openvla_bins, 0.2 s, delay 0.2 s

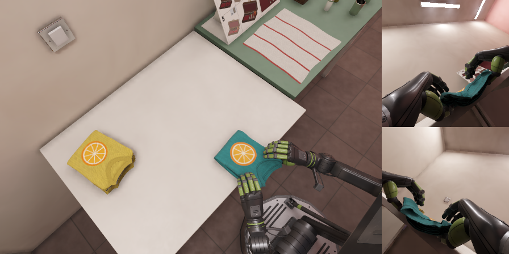R 302 119 934, -89 5 45, -42 -44 -79, 32, tips 15 24 124, 21 71 125, 4 72 125, -12 69 122, -28 71 109. L 221 199 902, -10 -66 74, 11 74 67, 32, tips 15 -24 124, 21 -70 126, 4 -72 125, -13 -69 122, -28 -70 110. Base. Camera 942, -4 -42 -91

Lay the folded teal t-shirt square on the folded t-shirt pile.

130 129 130 128 132 128 53 128 129 128 128 126 128 128 124 128 128 126 128 128 125 128 128 130 129 125 129 127 51 127 127 128 128 130 128 128 131 128 128 130 128 128 130 128 128 128 128
